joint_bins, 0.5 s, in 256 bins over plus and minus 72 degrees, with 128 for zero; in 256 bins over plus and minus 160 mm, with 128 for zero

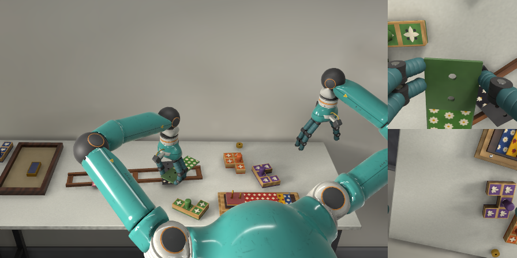R joints 152 112 -84 114 -62 115 129, 378 -391 213, 0 1 -100, 0 100 1, 126, tips 0 -75 146, 12 74 147, -12 74 147. L joints 149 61 -102 102 -63 79 100, 501 100 93, -2 -1 -100, 83 55 -2, 51, tips 0 34 145, 12 -34 146, -12 -34 146. Torso joints 293. Base. Camera -578 433 1063, 77 -30 -57, -35 -94 2

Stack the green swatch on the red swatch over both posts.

128 128 128 128 128 128 128 255 128 128 128 128 128 128 128 128 128 128 98 144 130 128 128 102 74 128 128 128 128 128 128 128 128 128 128 128 128 128
